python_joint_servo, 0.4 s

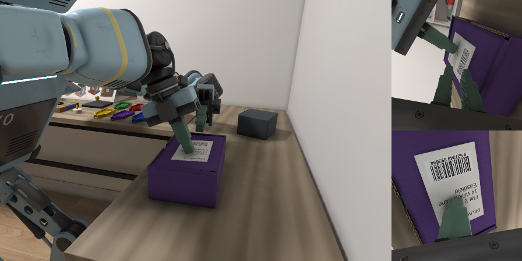R joints 136 14 -96 93 78 -80 -13, 578 2 888, 40 3 -91, 91 7 40, 0. L joints 95 46 -56 93 127 -55 -150, 579 110 908, 8 -95 -31, -2 31 -95, 13. Torso joints 292. Base. Camera 708 -478 1096, -22 92 -32, 97 24 4
right.servo_j([2.379, 0.236, -1.676, 1.629, 1.367, -1.399, -0.218])
right.gripper.move(0.000)
left.servo_j([1.655, 0.799, -0.977, 1.615, 2.222, -0.962, -2.625])
left.gripper.move(0.013)
torso.move(0.292)
base.move(0.000, 0.000, 0.000)

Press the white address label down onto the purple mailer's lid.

right.servo_j([2.402, 0.135, -1.653, 1.536, 1.402, -1.431, -0.221])
left.servo_j([1.685, 0.895, -0.935, 1.600, 2.311, -1.065, -2.654])
